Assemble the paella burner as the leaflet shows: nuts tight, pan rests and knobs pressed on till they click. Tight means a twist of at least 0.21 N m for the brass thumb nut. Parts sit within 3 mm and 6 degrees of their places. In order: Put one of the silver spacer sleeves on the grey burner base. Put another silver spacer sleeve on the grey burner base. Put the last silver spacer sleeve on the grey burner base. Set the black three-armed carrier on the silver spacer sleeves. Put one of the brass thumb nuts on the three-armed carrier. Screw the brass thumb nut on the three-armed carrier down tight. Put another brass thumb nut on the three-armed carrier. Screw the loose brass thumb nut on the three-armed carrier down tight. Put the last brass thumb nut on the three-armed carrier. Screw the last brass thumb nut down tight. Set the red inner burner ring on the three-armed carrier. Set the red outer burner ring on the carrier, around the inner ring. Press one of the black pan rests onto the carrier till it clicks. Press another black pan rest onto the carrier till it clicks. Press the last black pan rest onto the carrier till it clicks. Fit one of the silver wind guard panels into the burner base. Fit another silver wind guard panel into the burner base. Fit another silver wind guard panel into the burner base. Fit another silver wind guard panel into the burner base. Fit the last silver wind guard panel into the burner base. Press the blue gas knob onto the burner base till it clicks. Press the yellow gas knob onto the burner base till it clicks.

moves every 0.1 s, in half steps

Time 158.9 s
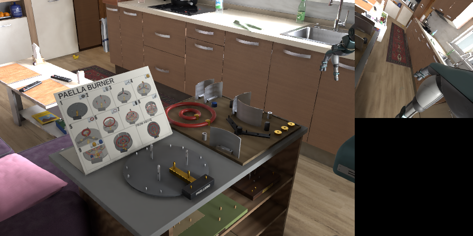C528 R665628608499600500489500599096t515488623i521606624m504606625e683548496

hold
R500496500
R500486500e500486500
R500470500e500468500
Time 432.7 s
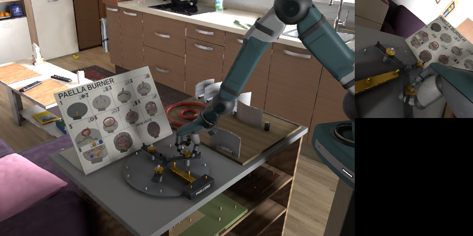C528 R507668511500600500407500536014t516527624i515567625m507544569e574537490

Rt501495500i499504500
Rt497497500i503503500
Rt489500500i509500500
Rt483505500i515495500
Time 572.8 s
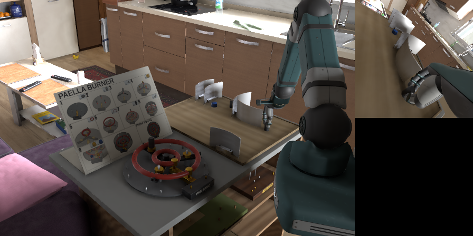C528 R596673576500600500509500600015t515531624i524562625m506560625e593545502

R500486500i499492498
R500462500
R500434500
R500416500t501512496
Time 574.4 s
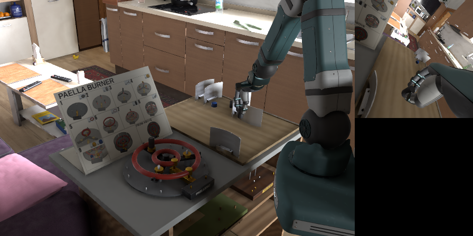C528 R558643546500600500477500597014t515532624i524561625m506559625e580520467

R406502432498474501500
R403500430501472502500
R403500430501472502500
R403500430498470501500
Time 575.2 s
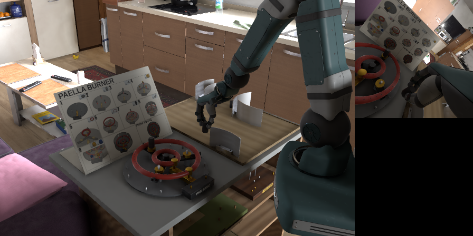C528 R521643519500600500440500580014t516532624i524561625m506559625e572518457

R404500428498470501500
R404500428498470501500
R404502426499470503500
R404500426501472502500
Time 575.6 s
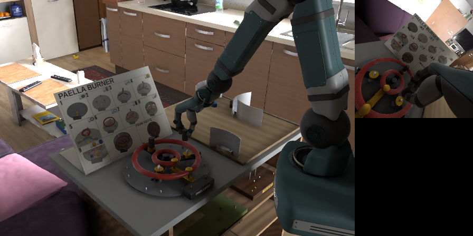C528 R503643505500600500424500565014t516532624i524561625m506559625e566519455

R409502430501472502500
R417508434498476501500
R431520444498482501500
R449534459498486501500
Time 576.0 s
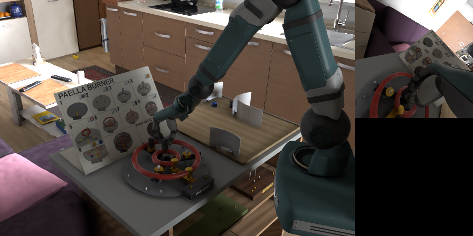C528 R487645492501600500414500551014t516532624i524561625m506559625e558521454

R468542475501492502500
R485542486
R494532494t501512497i498492498m500496499
R499516496
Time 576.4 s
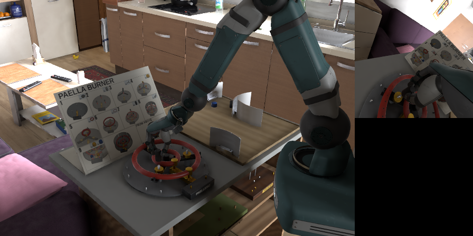C528 R483653489500600500412500548014t515532624i524561625m506560625e551525456

R499504498500500500500m500496498
Rt501512496
hold
hold
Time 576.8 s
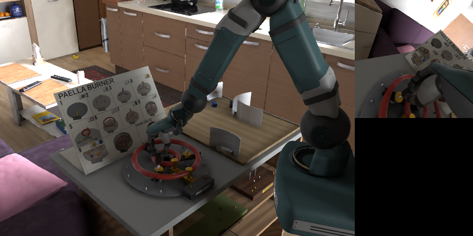C528 R483653489500600500412500548014t515531624i524561626m507560625e550526456

hold
R502502499
R502506499
R502508499
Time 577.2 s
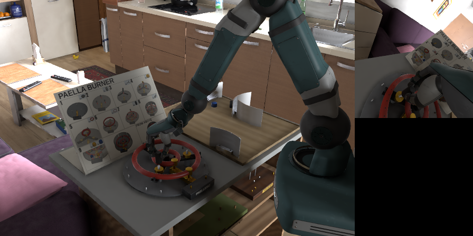C528 R483654489500600500412500548014t515531624i524561626m507560625e550526457

R502508499
R502508499
R502508499
R502510499
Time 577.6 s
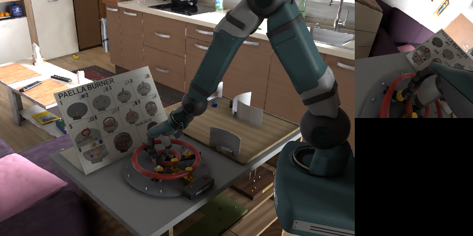C528 R483656489500600500412500548014t515531624i524561626m507560625e549527457

R500510500
R500512500
R500512500
R500512500
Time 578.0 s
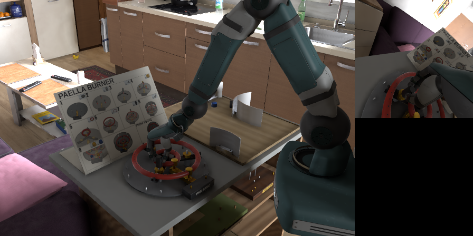C528 R483658489500600500412500548014t515531624i524561626m507560625e547528458

R500510500
R500510500
R500510500
Rt501513496i499491497
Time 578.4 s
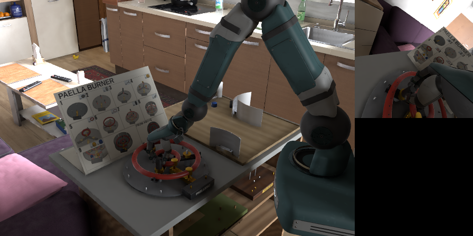C528 R483660489499600500412499548014t515531624i524561625m506560624e545529459

Rt501515495m499495498
R500500500t502518494i498489496m499494498
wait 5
Rt501510497i499494498m500497499
R503502501t500501500i500499500m500499500
Rt500498500i500502500m500502500
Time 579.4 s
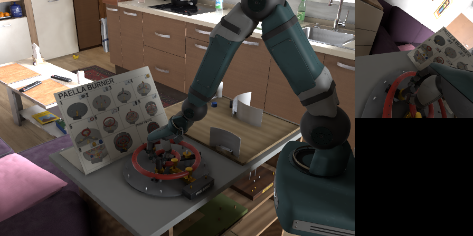C528 R483660489500600500412500548015t515530624i524562626m506560625e546529459

Rt500496500i500504500m500504500
Rt500491500i500509500m500511500
R500500500i499510499m500511500
Rt500496500i500506500m501507500
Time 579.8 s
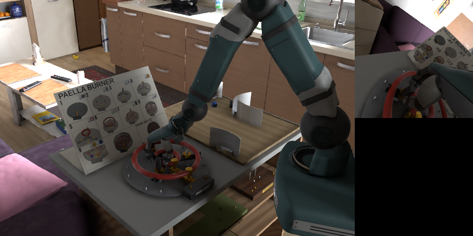C528 R483660489500600500412500548034t515522624i524571625m506571625e546529459

Rt500499500i500502500
hold
Ri500499500
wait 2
R500482500
R500462500
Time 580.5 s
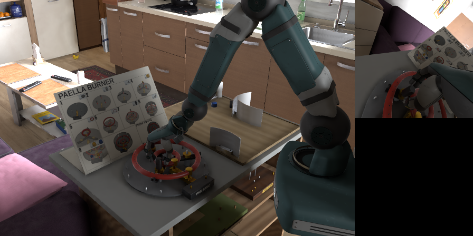C528 R483660489500600500412500548034t515522624i524571625m507571625e546528459

R500446500
R500442500
R500444500
R500450500
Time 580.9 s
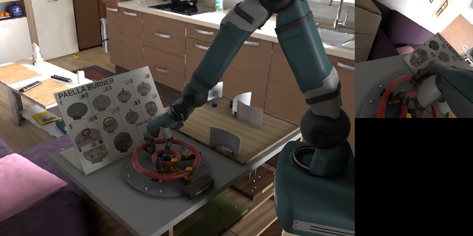C528 R483647489500600500412500548034t515522624i524571625m507571625e555523454

R500468500
hold
hold
hold
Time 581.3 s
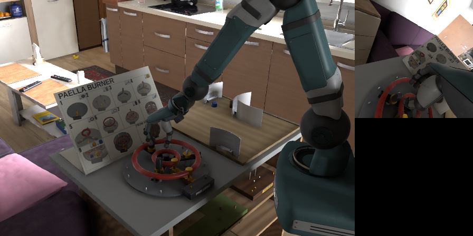C528 R483643489500600500412500548034t515522624i524571625m507571625e558521452

B500500499
B500500492
B500500479
R501500502 B500500464
